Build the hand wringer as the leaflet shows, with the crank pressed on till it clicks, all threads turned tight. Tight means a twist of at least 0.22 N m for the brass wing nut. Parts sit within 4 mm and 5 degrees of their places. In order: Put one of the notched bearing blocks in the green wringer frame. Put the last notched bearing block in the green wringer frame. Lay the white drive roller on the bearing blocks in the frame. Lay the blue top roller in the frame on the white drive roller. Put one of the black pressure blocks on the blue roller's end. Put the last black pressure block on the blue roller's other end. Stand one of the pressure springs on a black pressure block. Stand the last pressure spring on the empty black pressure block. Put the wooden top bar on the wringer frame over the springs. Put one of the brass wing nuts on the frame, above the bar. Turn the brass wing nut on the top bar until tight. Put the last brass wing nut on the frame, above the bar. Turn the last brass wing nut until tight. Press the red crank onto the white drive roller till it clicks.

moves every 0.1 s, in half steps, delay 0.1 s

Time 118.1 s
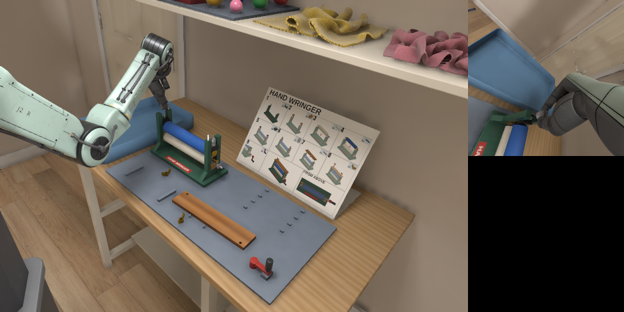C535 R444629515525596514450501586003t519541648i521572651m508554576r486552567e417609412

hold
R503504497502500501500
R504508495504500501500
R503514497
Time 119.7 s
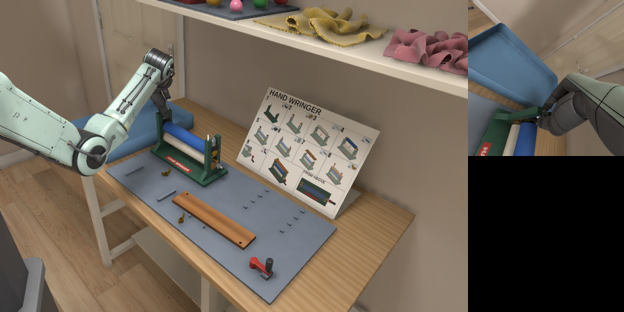C535 R444638514524596516450498587004t519540649i521572651m508554576r486552567e416612408

hold
Ri500501500
Rt500499500i500501500
Rt500497500i499503500
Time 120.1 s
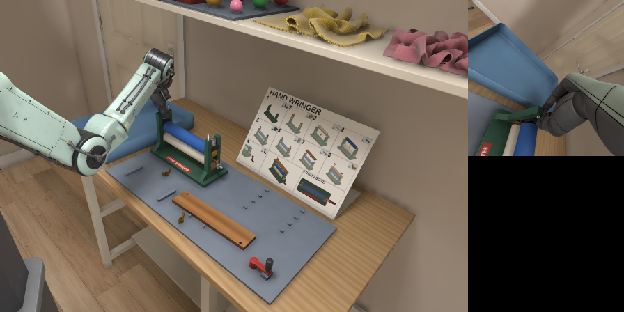C535 R444638514524596516450498587006t519539649i521573651m508554576r486552567e416612408

Rt500493500i499508499m500499503r500498504
Ri499507499m500500505r500497507
Ri499504499m500498508r500497509
Rt500499500m500499504r500499507
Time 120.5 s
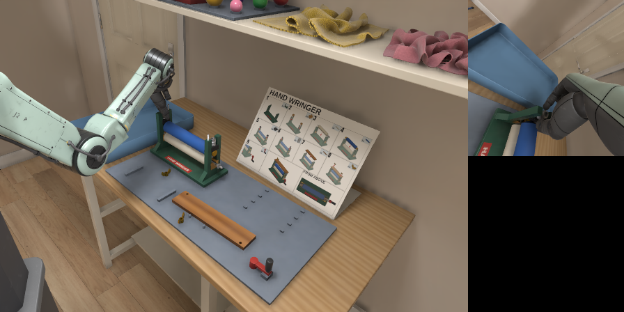C535 R444638514524596516450498587015t519533649i520580650m508554580r486549572e416612408

Ri500499500m500497506r500500505
Rm500499504r500500503
Rm500499504
Rr500500501
